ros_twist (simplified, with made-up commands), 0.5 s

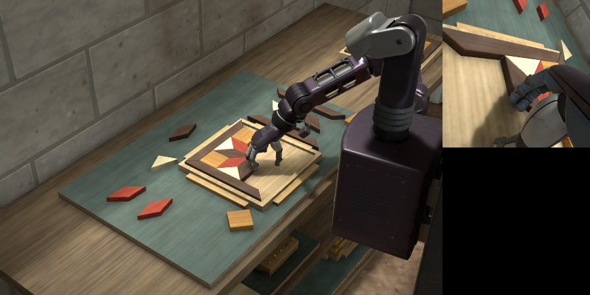R 406 -272 871, -7 -4 -100, 81 57 -8, 41, tips 13 11 105, 20 67 105, 5 63 104, -8 34 56, -18 33 50. Base. Camera -150 959 1924, 39 -70 -60, -88 -48 -1

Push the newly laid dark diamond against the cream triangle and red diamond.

twist: {linear: {x: -0.013, y: -0.009, z: 0.022}, angular: {x: 0.00, y: 0.00, z: 0.00}}
gripper: {position: 0.047}
thumb: {thumb_x: 0.000, thumb_y: 0.000, thumb_z: 0.000}
index: {index_x: 0.000, index_y: 0.000, index_z: 0.000}
middle: {middle_x: 0.000, middle_y: 0.009, middle_z: 0.000}
ring: {ring_x: 0.000, ring_y: 0.000, ring_z: 0.000}
little: {little_x: 0.000, little_y: 0.000, little_z: 0.000}
cmd_vel: {linear: {x: 0.000, y: 0.000}, angular: {z: 0.000}}
